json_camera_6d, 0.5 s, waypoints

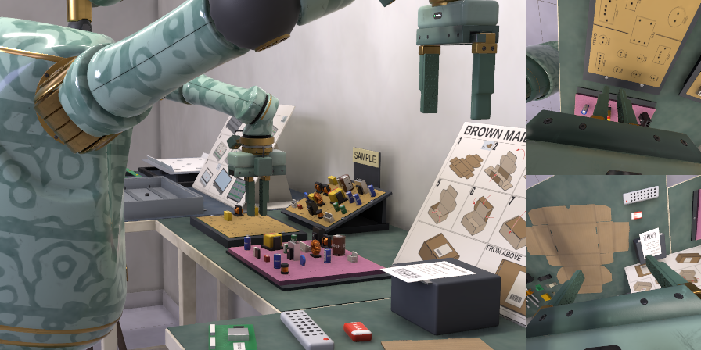R 228 -83 936, 0 99 14, -28 -13 95, 110. L -12 72 1604, 0 99 16, 93 -6 37, 15. Base. Camera 374, 0 -99 -14
{"right": {"position": [0.228, -0.083, 0.936], "rotation": [-0.960, 0.040, -0.276, -0.279, -0.135, 0.951], "gripper": 0.110}, "left": {"position": [-0.012, 0.072, 1.604], "rotation": [-0.372, -0.145, 0.917, 0.928, -0.056, 0.367], "gripper": 0.015}, "base": [0.000, 0.000, 0.000]}

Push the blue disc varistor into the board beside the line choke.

{"right": {"position": [0.228, -0.082, 0.936], "rotation": [-0.960, 0.040, -0.276, -0.279, -0.136, 0.951], "gripper": 0.110}, "left": {"position": [0.059, 0.103, 1.428], "rotation": [-0.372, -0.137, 0.918, 0.928, -0.056, 0.367], "gripper": 0.015}, "base": [0.000, 0.000, 0.000]}
